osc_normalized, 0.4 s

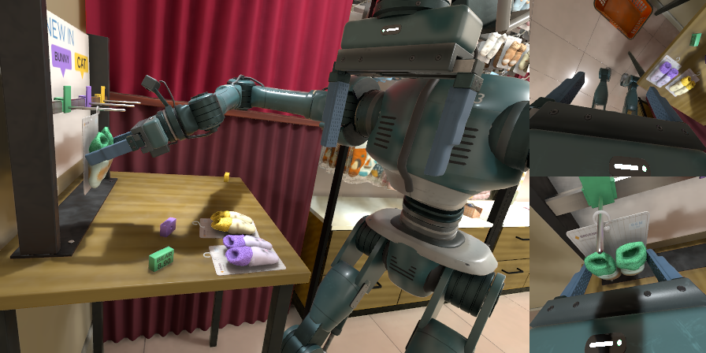R 602 -351 171, 83 -32 -46, -35 -93 1, 94. L 417 81 274, 0 0 -100, 0 -100 0, 110. Base. Camera 688 231 304, -62 -74 -26, -78 61 14

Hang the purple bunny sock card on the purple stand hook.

[-0.042, 0.020, 0.000, 0.000, 0.000, 0.000, -0.90, 0.000, 0.000, 0.000, 0.000, 0.000, 0.000, -1.00, 0.000, 0.000, 0.000]
